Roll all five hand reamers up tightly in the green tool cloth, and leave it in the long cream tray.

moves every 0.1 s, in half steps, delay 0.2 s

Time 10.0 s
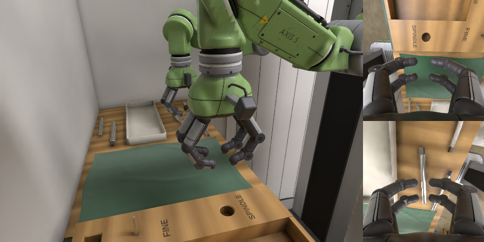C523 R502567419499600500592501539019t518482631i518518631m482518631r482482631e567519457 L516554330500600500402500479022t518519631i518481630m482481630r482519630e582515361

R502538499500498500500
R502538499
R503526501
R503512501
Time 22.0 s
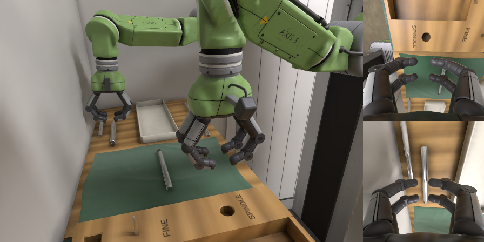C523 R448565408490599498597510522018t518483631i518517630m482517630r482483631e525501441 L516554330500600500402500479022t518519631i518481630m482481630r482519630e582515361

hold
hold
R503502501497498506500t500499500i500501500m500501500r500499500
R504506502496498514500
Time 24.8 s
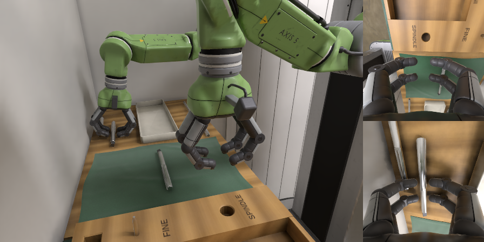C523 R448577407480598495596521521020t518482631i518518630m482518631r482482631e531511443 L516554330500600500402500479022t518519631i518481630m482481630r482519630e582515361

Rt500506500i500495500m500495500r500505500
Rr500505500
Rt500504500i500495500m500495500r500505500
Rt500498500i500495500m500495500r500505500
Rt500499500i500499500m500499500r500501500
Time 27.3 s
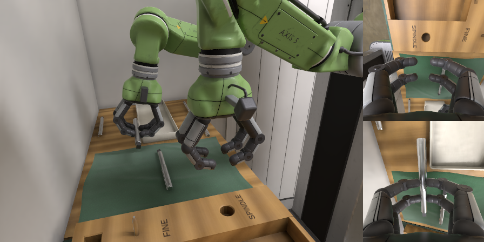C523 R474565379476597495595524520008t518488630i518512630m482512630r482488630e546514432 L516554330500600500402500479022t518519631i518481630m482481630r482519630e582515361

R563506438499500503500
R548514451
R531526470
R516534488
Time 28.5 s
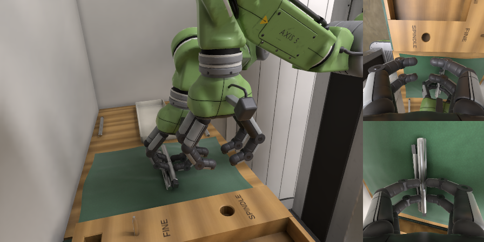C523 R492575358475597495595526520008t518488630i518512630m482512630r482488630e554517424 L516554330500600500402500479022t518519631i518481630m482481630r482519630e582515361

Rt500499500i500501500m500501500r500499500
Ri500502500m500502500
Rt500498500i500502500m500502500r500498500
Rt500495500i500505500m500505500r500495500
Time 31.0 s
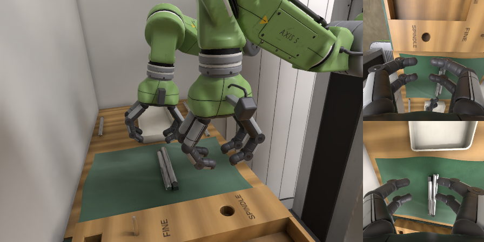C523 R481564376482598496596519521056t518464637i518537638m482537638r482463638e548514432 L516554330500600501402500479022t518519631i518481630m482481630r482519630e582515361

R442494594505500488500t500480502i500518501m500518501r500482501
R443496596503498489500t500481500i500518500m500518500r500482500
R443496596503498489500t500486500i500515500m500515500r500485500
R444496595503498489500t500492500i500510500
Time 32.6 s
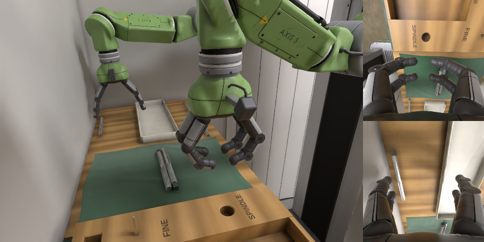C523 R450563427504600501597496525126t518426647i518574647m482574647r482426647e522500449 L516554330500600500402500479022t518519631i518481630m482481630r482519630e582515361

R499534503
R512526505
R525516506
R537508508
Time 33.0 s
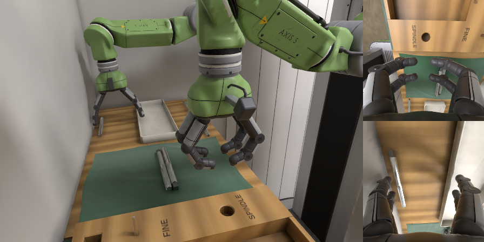C523 R449570427504600501597496525126t518426647i518574647m482574647r482426647e520499449 L516554330500600500402500479022t518519631i518481630m482481630r482519630e582515361

R548504511
R552502514t500501500
R549500513r500502501
R534482510
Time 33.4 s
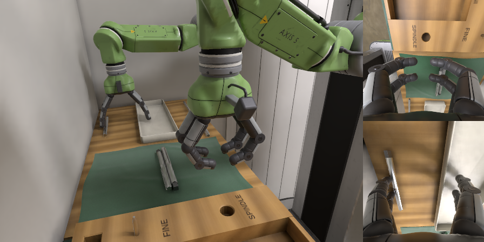C523 R454572428503600500597497525126t518425647i518574647m482574647r482425646e527507451 L516554330500600500402500479022t518519631i518481630m482481630r482519630e583515361

R519464505t500501500r500502501
R505454501r500501500
R501458502
R498472501r500499500
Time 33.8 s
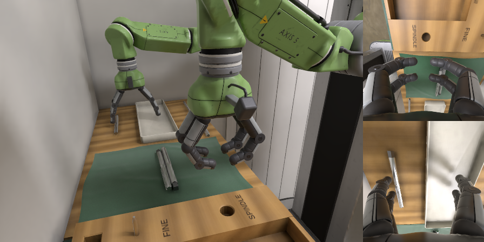C523 R462569430503600500597497525126t518426647i518574647m482574647r482426647e534510453 L516554330500600500402500479022t518519631i518481630m482481630r482519630e582515361

Rt500499500
R503498501
hold
R501500502t500504500i500497500m500497500r500503500
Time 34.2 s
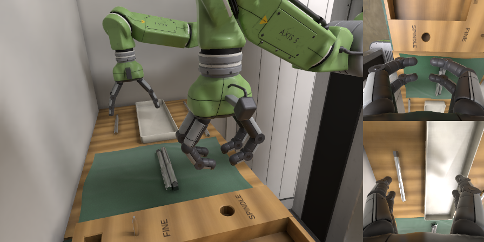C523 R462563430503600501597497525126t518426646i518574647m482574647r482426647e533507453 L516554330500600500402500479022t518519631i518481630m482481630r482519630e582515361

R486504496501500502500t500509500i500491500m500491500r500509500
R468506493499500503500t500512500i500488500m500488500r500512500
R451510487498500504500t500511500i500489500m500489500r500510499
R442514488499500505500t500508500i500489500m500489500r500510499
R449512488t500506500i500489500m500489500r500510500
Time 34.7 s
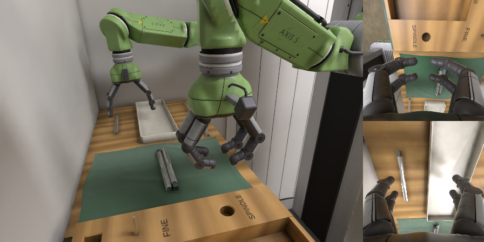C523 R458564429503600501597497525115t518434647i518566647m482565647r482434647e530506452 L516554330500600500402500479022t518519631i518481630m482481630r482519630e582515361

R465506492499500505500t500504500i500489500m500489500r500512500
R485500497t500505500i500489500m500489500r500512500
Rt500507500i500489497m500489496r500511498
R503498501t500508500i500489493m500489492r500512492
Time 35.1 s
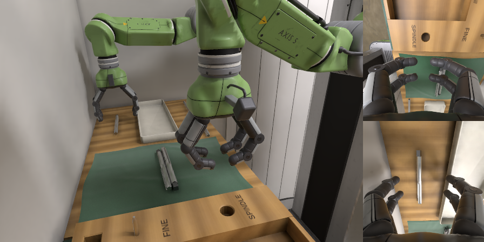C523 R448567426501600500597499525093t518444647i518553647m482552647r482447647e521500449 L515554330500600500402500479022t518519631i518481630m482481630r482519630e583515361

Rt500509500i500488487m500488486r500512487
Rt500509496i500489486m500488487r500512486
Rt500509493i500490491m500489492r500510491
Rt500509490i500490496m500490497r500510496
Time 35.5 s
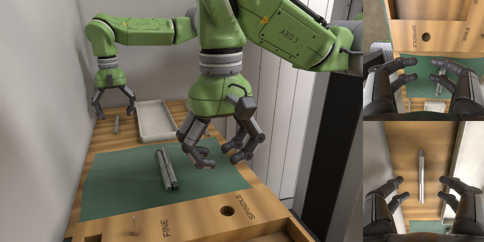C523 R447567426500600500597500525069t518453647i518538640m482537639r482463640e521501449 L516554330500600500402500479022t518519631i518481630m482481630r482519630e583515361

Rt500511487i500490499m500490499r500509499
Rt500510490i500494499m500494499r500506499
Rt500508494i500494499m500494499r500505499
Rt500506499i500495500r500505500
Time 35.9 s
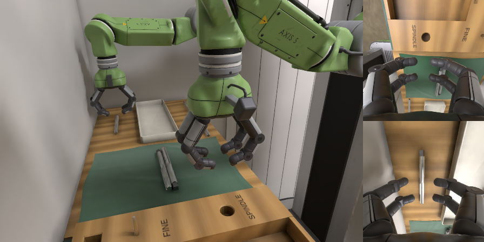C523 R447567426500600500597500525047t518463638i518527631m482526631r482474631e521501449 L516554330500600500402500479022t518519631i518481630m482481630r482519630e583515361

Rt500505500i500496500m500497500
Rt500505500
Rt500507500
hold
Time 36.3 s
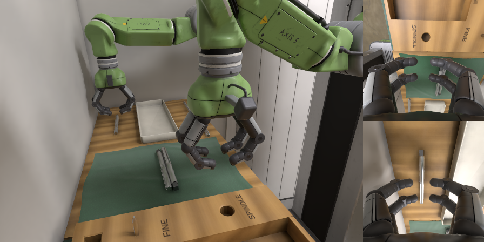C523 R447567426500600500597500525028t518475631i518519631m482519630r482481631e521501449 L516554330500600500402500479022t518519631i518481630m482481630r482519630e583515361

Rt500501499i500497499m500497499r500503499
Rt500499500i500499500m500499500r500500499
Rt500501500i500501500m500501500r500499500
Ri500501500m500501500r500499500
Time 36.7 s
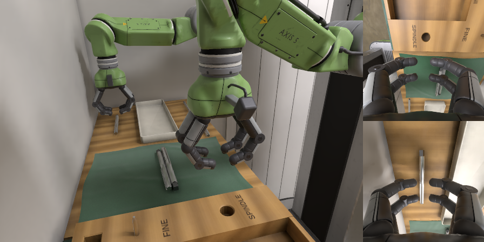C523 R447567426500600500597500525021t518480630i518517630m482517630r482483630e521501449 L516554330500600500402500479022t518519631i518481630m482481630r482519630e583515361

hold
hold
R499514498500504500500e492506498
R497530495500508500500
R499538494500508500500
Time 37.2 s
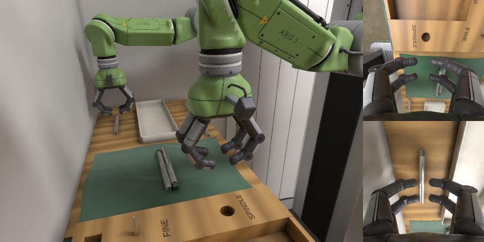C523 R447567426500600500597500524020t518482631i518518630m482518630r482482630e521501449 L516554330500600500402500479022t518519631i518481630m482481630r482519630e582515361

R498532497
R503532501500502500500
R504526502
R504516502
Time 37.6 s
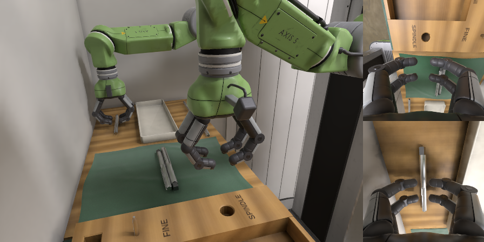C523 R446575425500600500598500520020t518482631i518518630m482518630r482482630e519502448 L516554330500600500402500479022t518519631i518481630m482481630r482519630e582516361

hold
hold
Rt500503500i500498500m500498500r500502500
Rt500505500i500495500m500495500r500504500
hold
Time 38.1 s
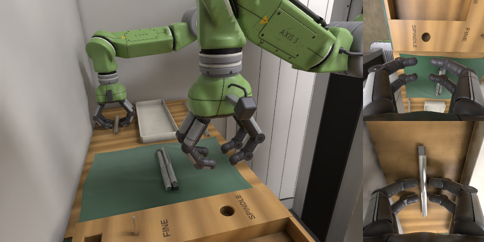C523 R446578425500600500598500520020t518482630i518518630m482518630r482482630e519502448 L516554330500600500402500479022t518519631i518481630m482481630r482519630e582516361

Rt500503500i500495500m500496500r500504500
Rt500503500i500495500m500496500r500504500
Ri500495500m500495500r500504500
Rt500498500i500501500m500501500r500504500
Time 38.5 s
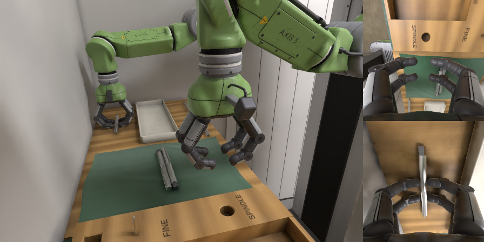C523 R446578425500600500598500520011t518487630i518513630m482514630r482486630e519502448 L516554330500600500402500479022t518519631i518481630m482481630r482519630e582516361

Rt500500499i500497499m500498499r500502499
Rt500503498i500494497m500495497r500505497
Rt500505497i500491495m500491495r500507495
Rm500492496
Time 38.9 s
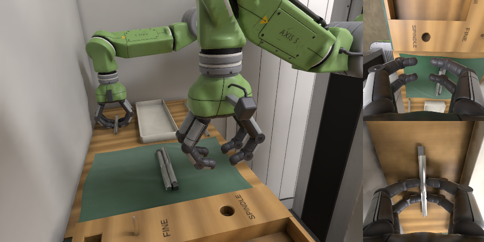C523 R446578425500600500598500520010t518486630i518512631m482513631r482488631e519502448 L516554330500600500402500479022t518519631i518481630m482481630r482519630e582516361

Ri500493496
Rr500507497
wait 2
R503484501
R503468501
R505446497
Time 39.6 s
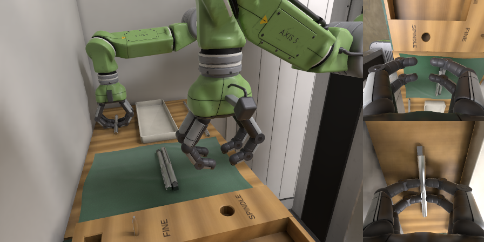C523 R446578425500600500598500520007t518488630i518511630m482511630r482489630e519503448 L516554330500600500402500479022t518519631i518481630m482481630r482519630e582516361

R515434489498500501500
R535444461499500505500
R556470433500500507500
R568490414498500508500
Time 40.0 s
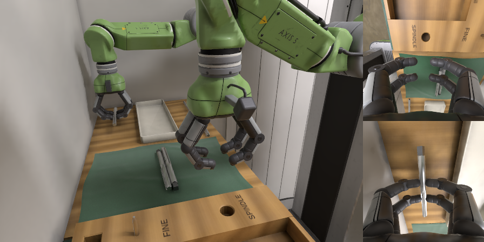C523 R447569424499600500598501520007t518488630i518511630m482511630r482489630e521502448 L516554330500600500402500479022t518519631i518481630m482481630r482519630e582515361

R570496410498500508500
R570498410499500510500
R570498410499500510500
R571498412498500508500
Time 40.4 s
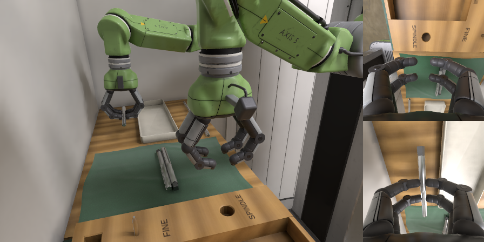C523 R459565407493600499598507520007t518488630i518511630m482511630r482489630e533510442 L516554330500600500402500479022t518519631i518481630m482481630r482519630e582515361

R570498413496498509500
R570498413496498509500
R570500413498500508500
R569498411496500509500
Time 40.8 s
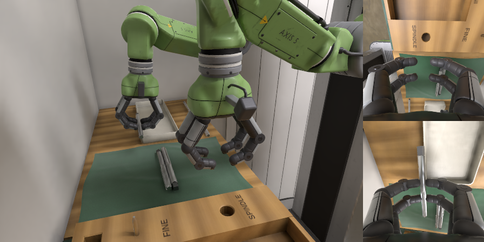C523 R473565388485599497597515520007t518488630i518511630m482511630r482489630e544515436 L516554330500600500402500479022t518519631i518481630m482481630r482519630e582515361

R568500414496500509500
R561504425498500508500
R550512438498498508500
R532524460
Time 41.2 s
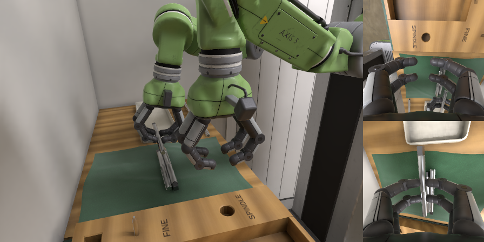C523 R488565369478598496596522519007t518488630i518511630m482511630r482489630e552517429 L516554330500600500402500479022t518519631i518481630m482481630r482519630e582516361

R519536482
R507540496
R503534501498500501500
R501518502
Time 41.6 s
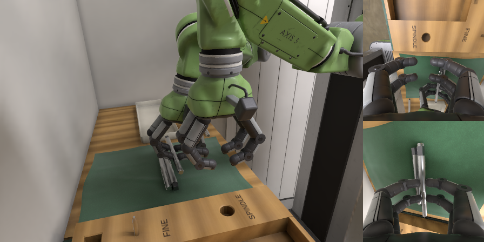C523 R495570359475597495595526520007t518488630i518511630m482511630r482489630e556518425 L516554330500600500402500479022t518519631i518481630m482481630r482519630e582516361

hold
R501498502
hold
hold
